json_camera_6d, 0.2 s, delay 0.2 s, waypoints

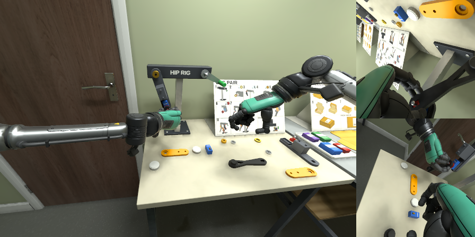R 219 45 416, -4 87 49, -97 -14 17, 30, tips 16 16 107, 16 78 107, 6 43 74, -10 40 66, -21 39 60. L -44 -25 524, -14 -50 86, -88 -33 -34, 24, tips 15 -25 124, 24 -63 125, 8 -65 125, -10 -43 55, -22 -42 51. Base. Camera 406, 4 -88 -48
{"right": {"position": [0.219, 0.045, 0.416], "rotation": [-0.221, 0.473, -0.853, -0.974, -0.144, 0.172], "gripper": 0.030, "thumb": [0.016, 0.016, 0.107], "index": [0.016, 0.078, 0.107], "middle": [0.006, 0.043, 0.074], "ring": [-0.010, 0.040, 0.066], "little": [-0.021, 0.039, 0.060]}, "left": {"position": [-0.044, -0.025, 0.524], "rotation": [-0.453, 0.800, 0.393, -0.880, -0.332, -0.338], "gripper": 0.024, "thumb": [0.015, -0.025, 0.124], "index": [0.024, -0.063, 0.125], "middle": [0.008, -0.065, 0.125], "ring": [-0.010, -0.043, 0.055], "little": [-0.022, -0.042, 0.051]}, "base": [0.000, 0.000, 0.000]}

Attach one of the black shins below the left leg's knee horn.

{"right": {"position": [0.219, 0.045, 0.416], "rotation": [-0.221, 0.472, -0.853, -0.974, -0.144, 0.172], "gripper": 0.030, "thumb": [0.016, 0.016, 0.107], "index": [0.016, 0.078, 0.107], "middle": [0.006, 0.044, 0.074], "ring": [-0.010, 0.040, 0.066], "little": [-0.021, 0.039, 0.059]}, "left": {"position": [-0.046, -0.030, 0.532], "rotation": [-0.454, 0.799, 0.394, -0.879, -0.332, -0.341], "gripper": 0.009, "thumb": [0.019, -0.056, 0.113], "index": [0.021, -0.047, 0.119], "middle": [0.005, -0.051, 0.119], "ring": [-0.010, -0.043, 0.056], "little": [-0.021, -0.041, 0.051]}, "base": [0.000, 0.000, 0.001]}
